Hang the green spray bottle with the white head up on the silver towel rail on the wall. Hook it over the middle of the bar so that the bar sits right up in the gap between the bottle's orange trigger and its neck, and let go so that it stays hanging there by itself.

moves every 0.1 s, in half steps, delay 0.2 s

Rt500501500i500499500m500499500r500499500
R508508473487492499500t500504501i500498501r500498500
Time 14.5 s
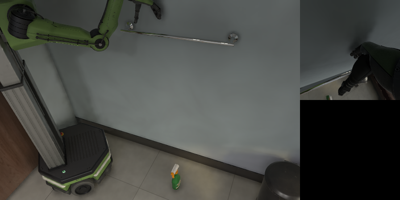C540 R483631565500600500595500531096t515488623i521606624m504606625r487607622e421642541

R519524427469482497500t500512503i500493502m500496500r500497500
R526532400457472499500t500502501i500498501m500497500
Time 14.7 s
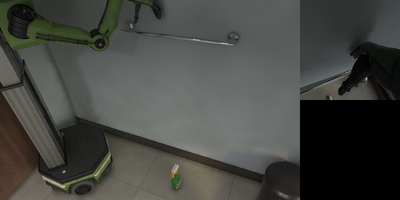C540 R483632565501600499595500532096t515489623i521605624m504606625r487606622e421642541

R527532398454468502500i500499500m500499500
R525528408456464505500t500499500i500499500m500500501r500497500
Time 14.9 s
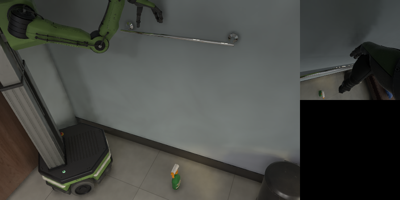C540 R485635555502599484592504540093t515495625i521601626m504604625r488604622e422643537

R523526418457462509500t500508501i500495501m500498500r500496500
R520524428459460513500t500502501i500499501m500499500
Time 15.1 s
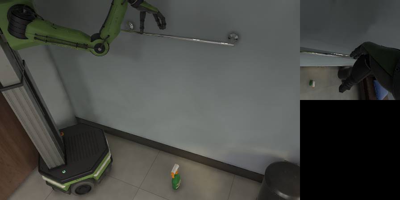C540 R488638543504595468586513550095t515493624i521601626m504603625r488603622e423643531

R521524437463458514500t500516502i500492502m500495500r500496500
R520524443466456518500t500499499i500498499m500497500
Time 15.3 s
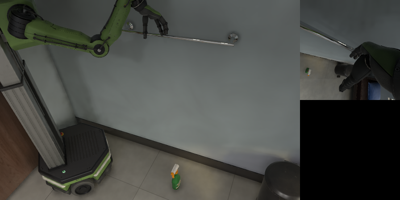C540 R491641535506589454577525559088t515497625i521599626m504602626r488600622e424643527

R519524452470456519500m500496500r500497500
R518526460473454521500t500495498m500496500r500497500
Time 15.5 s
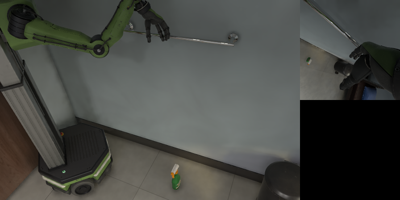C540 R494643528509582444565538566081t515502626i521596627m504600626r488598622e425642524

R517526466475452522500t500501500i500501500m500499500r500496500
R516526472479452523500t500516501i500492501m500495500
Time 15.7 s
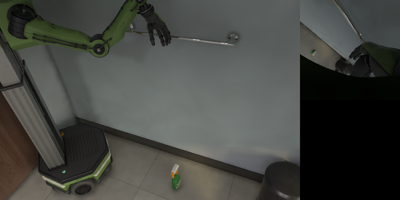C540 R496646522513577437550550571083t515499625i521595626m504598626r488597622e426640522

R515526476481452524500t500503500i500497500m500499499r500496500
R513526480483450523500t500512500i500492501m500496500
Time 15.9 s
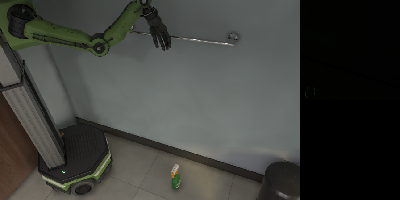C540 R498648519519572433531560574081t515500625i521596626m504597626r488594622e427638521

R512528481485450524500t500495499i500501499m500497500
R512530483487448525500t500497499i500498499m500495500r500498500
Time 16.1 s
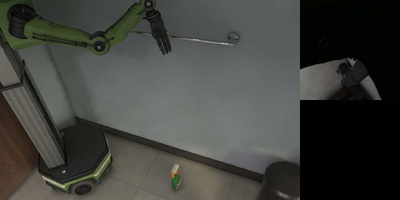C540 R500651516524570432512567573071t515507625i521591626m504595625r488592622e428636520

R510530487490448524500t500505500i500496500m500496500r500496500
R508530486492448523500t500500499i500498500m500496500
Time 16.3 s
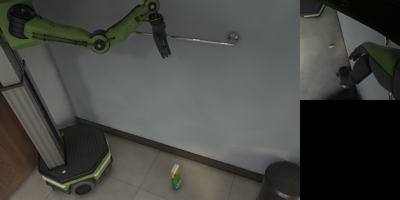C540 R501654514531569434491571570068t515508625i521590626m504592625r488591622e429634520

R506530485494448524500t500510500i500494500m500497500r500496500
R503532484496448524500t501519497i500488499m500493499
